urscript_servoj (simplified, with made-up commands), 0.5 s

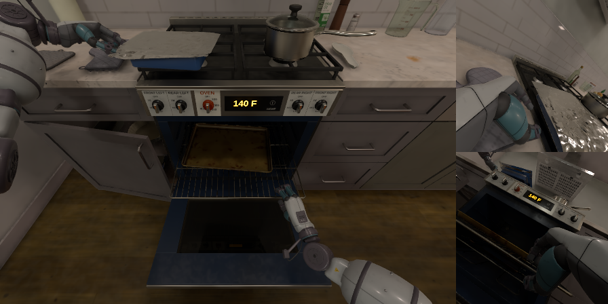R joints 31 50 -43 106 -91 -39 130, 625 -232 502, 79 16 -60, 59 12 80, 36, tips 21 29 153, 33 86 155, 9 86 154. L joints 102 38 -21 48 98 -81 11, 959 387 984, -13 -88 -46, -99 13 3, 23, tips 21 -28 153, 22 -88 155, 9 -54 93. Torso joints 269. Base. Head 0 49. Camera 259 0 1215, 66 0 -75, 0 -100 0
right: servoj([0.5342, 0.8695, -0.7591, 1.8464, -1.5949, -0.6879, 2.2615])
right: rq_move(177)
right: set_thumb([0.021, 0.029, 0.153])
right: set_index([0.033, 0.086, 0.155])
right: set_middle([0.009, 0.086, 0.154])
left: servoj([1.7790, 0.6632, -0.3654, 0.8449, 1.7177, -1.4098, 0.1838])
left: rq_move(206)
left: set_thumb([0.021, -0.028, 0.153])
left: set_index([0.022, -0.088, 0.155])
left: set_middle([0.009, -0.054, 0.093])
set_torso([0.269])
set_base([0.000, 0.000, 0.0000])
set_head([-0.0004, 0.8492])

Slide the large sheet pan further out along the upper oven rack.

right: servoj([0.4721, 0.9207, -0.7348, 1.9295, -1.5273, -0.6944, 2.1970])
right: set_thumb([0.021, 0.028, 0.153])
right: set_index([0.033, 0.087, 0.154])
left: rq_move(205)
set_base([0.000, 0.000, -0.0004])
